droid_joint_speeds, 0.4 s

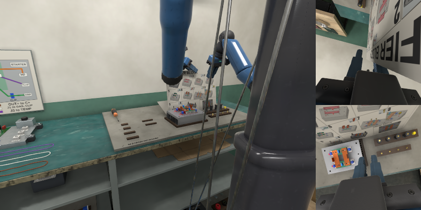R joints -20 15 125 0 -114 0, 511 -59 291, 41 15 -90, 34 -94 0, 14. L joints -4 30 89 49 -89 133, 649 7 312, 28 -78 -56, 92 39 -9, 27. Torso joints 832. Base. Camera -429 287 386, 96 -3 -28, -3 -100 -1

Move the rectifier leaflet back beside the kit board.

[0.00, 0.00, -0.01, 0.00, 0.00, 0.00, 0.85, 0.08, 0.22, -0.43, 0.04, 0.08, -0.20, 0.72, 0.000, 0.000, 0.000, 0.000]
